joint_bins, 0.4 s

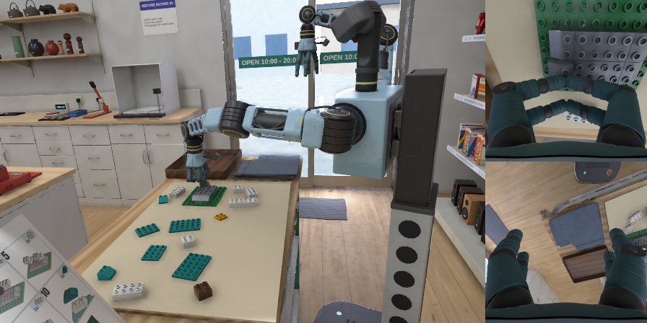R joints 2 140 27 92 -36 107 113, 360 -311 426, 0 0 -100, 0 100 0, 112, tips 19 -66 131, 19 66 131, -19 66 131, -19 -66 131. L joints 98 10 -123 44 -59 72 138, 623 136 47, 1 -4 -100, -36 93 -5, 0, tips 19 6 109, 19 -7 109, -19 -5 108, -19 6 108. Torso joints 649. Base. Camera -171 1039 518, 52 -80 -31, -85 -53 -6

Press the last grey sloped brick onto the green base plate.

128 128 128 128 128 128 128 255 128 128 128 128 128 128 128 128 128 128 128 128 125 126 127 125 127 127 128 0 128 128 128 128 128 128 128 128 128 128 128 128 128 128 128 128
